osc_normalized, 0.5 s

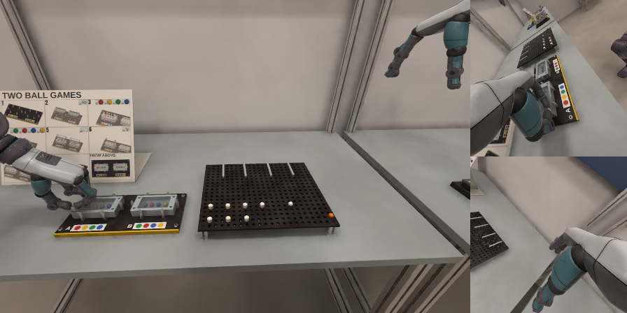R 602 -676 1138, 0 0 -100, 100 0 0, 119, tips 21 -14 152, 30 130 154, 6 130 155. L 809 179 840, 2 3 -100, 14 99 3, 0, tips 24 -44 133, 27 -70 135, 9 -56 79. Base. Head -23 31. Camera 261 -36 1246, 79 -34 -52, -39 -92 0

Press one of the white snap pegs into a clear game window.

[0.000, 0.000, 0.000, 0.000, 0.000, 0.000, -1.00, 0.000, 0.000, 0.000, 0.000, 0.000, 0.000, 0.000, 0.000, 0.000, -0.001, -0.003, 0.035, 0.000, 0.000, 0.000, 1.00, -0.004, 0.036, 0.011, -0.004, -0.029, 0.016, 0.000, 0.000, 0.000, 0.000, 0.000, 0.000, 0.000, 0.000]
